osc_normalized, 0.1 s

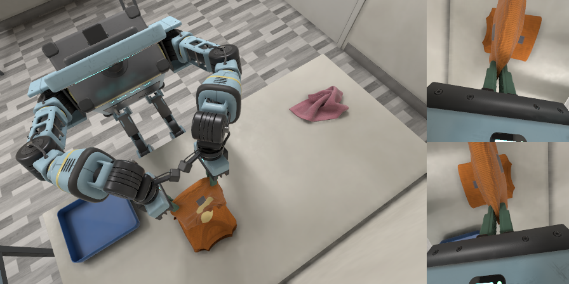R 662 -60 293, 24 22 -95, 97 0 25, 8. L 660 72 296, 26 -21 -94, -96 0 -27, 7. Base. Camera 866 4 999, -39 18 -90, 53 84 -7

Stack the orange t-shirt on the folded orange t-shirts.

[0.045, -0.007, -0.006, 0.001, -0.046, 0.000, 0.91, 0.046, -0.002, -0.003, 0.000, -0.047, 0.000, 0.92, 0.000, 0.000, 0.000]
